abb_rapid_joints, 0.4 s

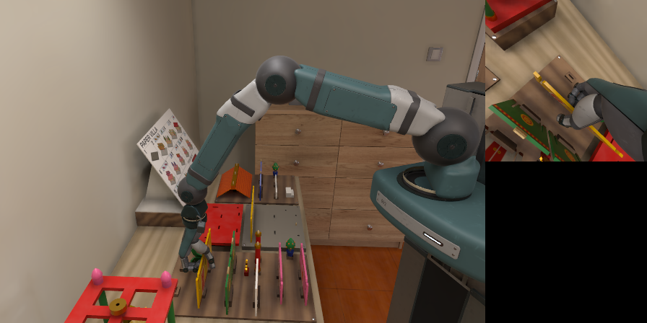R joints 34 68 82 30 -13, 482 -278 73, -56 22 -80, 75 -29 -60, 9, tips 15 40 124, 22 63 94, 5 66 99. Torso joints 785. Base. Camera 642 480 745, -30 -86 -42, -94 33 -1
MoveAbsJ [34.2,67.7,81.7,30.4,-13.1], vmax, fine, tool0;
g_MoveTo 9.4;
Set_thumb [15.2,40.2,123.7];
Set_index [22.4,63.3,94.2];
Set_middle [4.8,66.0,98.9];
Set_torso [785.0];
Set_base [0.0,0.0,0.0];

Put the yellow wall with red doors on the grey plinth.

MoveAbsJ [34.2,67.6,82.2,30.1,-14.1], vmax, fine, tool0;
g_MoveTo 9.2;
Set_thumb [15.1,40.7,123.9];
Set_index [22.2,63.3,94.5];
Set_middle [4.8,65.8,99.3];
